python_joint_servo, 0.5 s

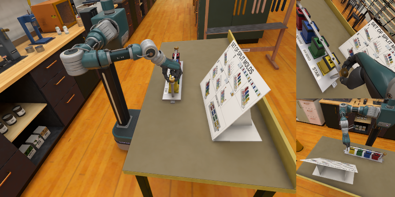R joints 119 89 -121 115 93 -52 -6, 467 -324 985, 0 0 -100, 87 50 0, 23, tips 14 27 124, 24 65 126, 6 65 125, -10 41 57, -22 42 51. Torso joints 689. Base. Camera 592 -1074 1481, -27 73 -62, 96 23 -14
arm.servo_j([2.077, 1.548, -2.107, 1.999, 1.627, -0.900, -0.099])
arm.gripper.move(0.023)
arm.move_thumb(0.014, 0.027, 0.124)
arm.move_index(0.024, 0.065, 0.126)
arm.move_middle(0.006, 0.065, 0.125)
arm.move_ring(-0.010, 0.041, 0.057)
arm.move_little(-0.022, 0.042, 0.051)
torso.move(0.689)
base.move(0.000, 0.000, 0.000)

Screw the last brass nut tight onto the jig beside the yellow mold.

arm.servo_j([2.043, 1.545, -2.074, 2.148, 1.183, -0.999, 0.659])
arm.gripper.move(0.007)
arm.move_thumb(0.020, 0.056, 0.113)
arm.move_index(0.022, 0.048, 0.120)
arm.move_middle(0.005, 0.053, 0.119)
arm.move_ring(-0.010, 0.043, 0.056)
arm.move_little(-0.021, 0.041, 0.052)
